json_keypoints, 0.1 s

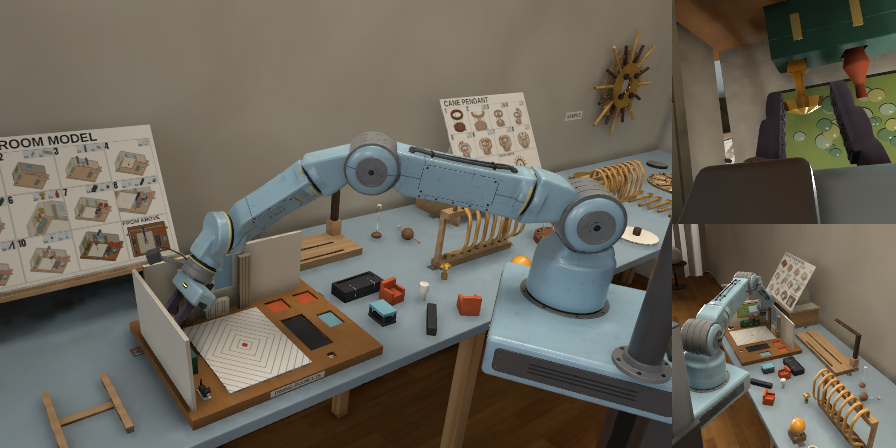R 781 291 71, 35 54 -77, -83 55 1, 35. Base. Camera 176 1079 702, 30 -87 -40, -93 -35 7
{"arm": {"points": [739.0, 226.7, 163.4, 803.6, 276.0, 71.0, 758.1, 306.2, 71.4]}, "base": [0.0, 0.0, 0.000]}

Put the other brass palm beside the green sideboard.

{"arm": {"points": [739.2, 225.8, 165.1, 806.4, 273.3, 72.6, 755.8, 306.9, 73.0]}}
